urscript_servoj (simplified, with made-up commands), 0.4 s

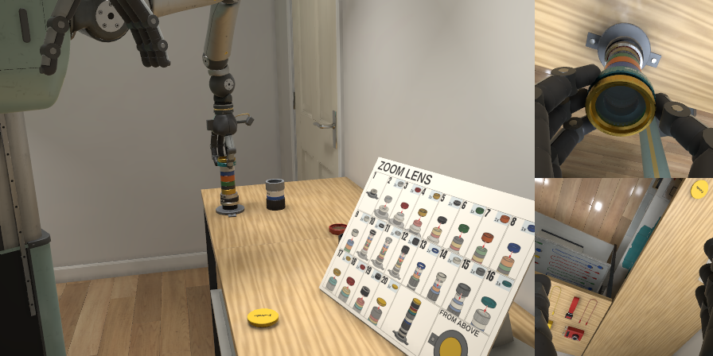R joints 135 -2 -116 81 -71 48 81, 515 45 1348, 0 0 -100, 0 100 0, 126, tips 0 -75 145, 23 74 147, 0 74 147, -23 74 147. L joints -12 105 -123 92 45 13 -105, -130 677 1009, -1 -1 -100, 96 -29 -1, 49, tips 0 31 144, 23 -28 146, 0 -36 146, -23 -25 145. Torso joints 921. Base. Camera 1231 -270 1363, -75 61 -24, 64 77 -5
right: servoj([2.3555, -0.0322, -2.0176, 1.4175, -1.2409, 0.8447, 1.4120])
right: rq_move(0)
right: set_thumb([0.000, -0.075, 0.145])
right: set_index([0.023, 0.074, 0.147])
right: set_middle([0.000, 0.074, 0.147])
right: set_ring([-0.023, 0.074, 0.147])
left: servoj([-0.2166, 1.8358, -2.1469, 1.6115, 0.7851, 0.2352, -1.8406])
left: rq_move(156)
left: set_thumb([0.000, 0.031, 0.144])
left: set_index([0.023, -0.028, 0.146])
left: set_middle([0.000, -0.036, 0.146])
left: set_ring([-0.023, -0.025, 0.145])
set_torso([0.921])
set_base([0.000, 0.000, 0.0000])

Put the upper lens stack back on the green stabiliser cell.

left: servoj([-0.1954, 1.8311, -2.1611, 1.6024, 0.7848, 0.2462, -1.7170])
left: rq_move(186)
left: set_thumb([0.000, 0.005, 0.135])
left: set_index([0.023, -0.015, 0.143])
left: set_middle([0.000, -0.018, 0.143])
left: set_ring([-0.023, -0.014, 0.143])
set_base([0.000, 0.000, 0.0002])
